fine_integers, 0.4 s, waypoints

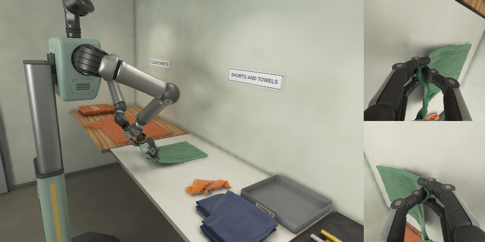R 446 -91 80, 55 -1 -83, -83 -1 -55, 0, tips 0 -1 142, 23 -4 143, 0 13 149, -23 -4 142. L 448 154 80, 56 0 -83, 83 -1 56, 0, tips 0 3 142, 23 2 143, 0 -13 148, -23 2 143. Base. Camera -178 -1239 722, 55 78 -30, 83 -56 5
44636,-9131,8019,-19020,18849,-5886,0,0,-133,14203,2303,-419,14261,0,1324,14918,-2303,-401,14237,44823,15416,7984,18900,18796,5789,0,0,295,14169,2303,239,14253,0,-1265,14835,-2303,187,14274,0,0,0

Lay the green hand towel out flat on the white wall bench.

41720,-9162,4936,-19045,18868,-5805,0,0,894,13544,2303,-388,14264,0,-528,14162,-2303,-477,14202,41905,15503,4835,19267,19119,5292,0,0,-745,13620,2303,179,14274,0,330,14166,-2303,319,14209,24,-86,2
